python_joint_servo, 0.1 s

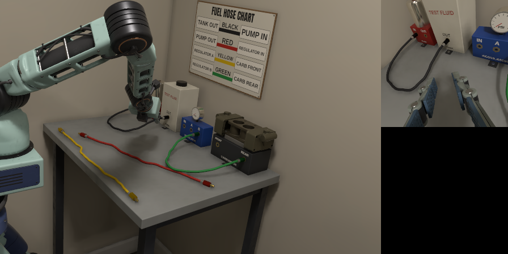R joints 52 56 62 125 -10 -12 127, 584 151 110, 60 58 -55, 68 -73 -3, 32. Torso joints 358. Base. Camera -186 -954 580, 62 71 -34, 77 -62 12
arm.servo_j([0.914, 0.971, 1.076, 2.186, -0.167, -0.218, 2.223])
arm.gripper.move(0.032)
torso.move(0.358)
base.move(0.000, 0.000, 0.000)

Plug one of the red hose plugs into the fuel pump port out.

arm.servo_j([0.954, 1.029, 1.130, 2.179, -0.231, -0.085, 2.148])
torso.move(0.359)
